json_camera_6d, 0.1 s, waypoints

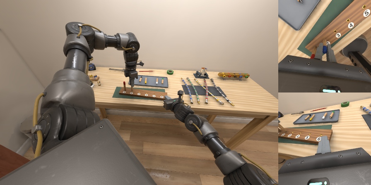R 187 34 734, -20 -35 92, 98 -13 16, 0. L -51 -58 763, -1 76 65, 40 59 -70, 13. Camera 535, 0 -76 -65
{"right": {"position": [0.187, 0.034, 0.734], "rotation": [-0.064, -0.927, -0.369, 0.979, -0.131, 0.159], "gripper": 0.000}, "left": {"position": [-0.051, -0.058, 0.763], "rotation": [0.915, -0.256, 0.312, 0.403, 0.593, -0.697], "gripper": 0.013}}

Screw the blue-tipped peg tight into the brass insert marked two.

{"right": {"position": [0.188, 0.039, 0.738], "rotation": [-0.069, -0.931, -0.358, 0.979, -0.132, 0.156], "gripper": 0.000}, "left": {"position": [-0.051, -0.058, 0.764], "rotation": [0.905, 0.276, -0.323, -0.425, 0.577, -0.698], "gripper": 0.008}}
